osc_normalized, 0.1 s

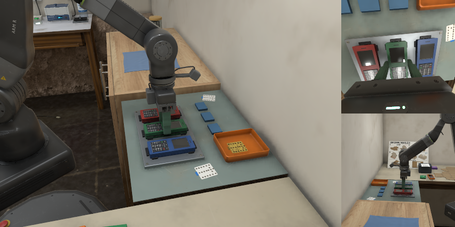R 368 -336 34, -3 -7 -100, -54 -84 7, 51. Camera -47 -774 469, 59 59 -55, 70 -71 -1

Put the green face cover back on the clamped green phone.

[-0.001, -0.001, -0.007, 0.027, -0.021, -0.001, 0.25]
